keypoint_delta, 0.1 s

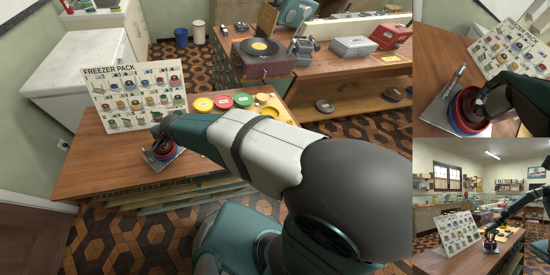R -187 526 319, -6 100 -5, -63 0 78, 14, tips 15 32 125, 21 60 125, 4 61 125. Base. Head 30 56. Camera 1421, 0 83 56, 100 0 0

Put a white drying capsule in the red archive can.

R500500500492499510508499490t501500500i500500501m500499500 B500500500
